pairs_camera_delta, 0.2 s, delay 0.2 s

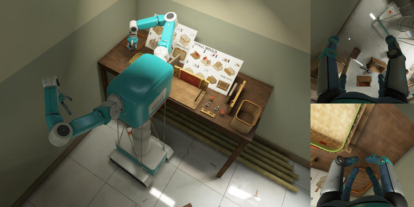R -194 -468 1982, -14 57 81, -67 -66 35, 27, tips 0 -20 123, 20 0 123, 0 20 123, -20 0 123. L -558 22 1401, -6 60 80, 58 -63 51, 126, tips 0 73 123, 73 0 123, 0 -73 123, -73 0 123. Base. Camera 1461, 6 -60 -80

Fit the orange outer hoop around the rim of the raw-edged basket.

R: position x=-20 y=-49 z=+66 rotation rx=+1.8 ry=-14.7 rz=-23.8 grip=+1 thumb thumb_x=+0 thumb_y=+1 thumb_z=+0 index index_x=+0 index_y=+0 index_z=+0 middle middle_x=+0 middle_y=+0 middle_z=+0 ring ring_x=+0 ring_y=+0 ring_z=+0 | L: index index_x=+0 index_y=+0 index_z=+0
